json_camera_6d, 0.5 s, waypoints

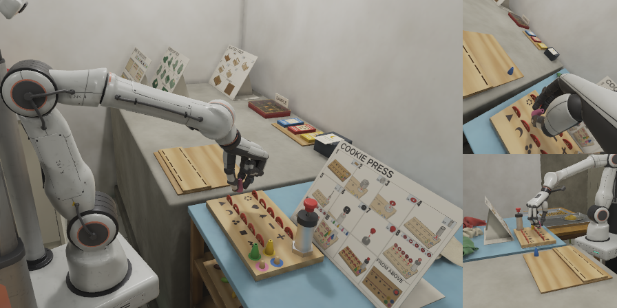R 24 92 1150, -4 89 46, 67 -32 68, 11, tips 22 49 176, 33 81 177, 9 83 177, -14 60 80, -31 59 72. Base. Camera 1520, 6 -90 -44
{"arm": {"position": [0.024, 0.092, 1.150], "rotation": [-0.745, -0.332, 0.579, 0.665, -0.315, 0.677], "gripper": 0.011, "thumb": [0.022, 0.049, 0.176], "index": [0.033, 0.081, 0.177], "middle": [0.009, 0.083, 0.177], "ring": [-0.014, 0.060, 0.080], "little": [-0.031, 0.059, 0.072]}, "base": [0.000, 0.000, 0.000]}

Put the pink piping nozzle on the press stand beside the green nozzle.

{"arm": {"position": [0.068, 0.177, 0.984], "rotation": [-0.407, -0.404, 0.819, 0.913, -0.153, 0.378], "gripper": 0.000, "thumb": [0.024, 0.071, 0.168], "index": [0.032, 0.072, 0.174], "middle": [0.008, 0.072, 0.173], "ring": [-0.015, 0.060, 0.079], "little": [-0.031, 0.059, 0.072]}, "base": [0.000, 0.000, 0.000]}
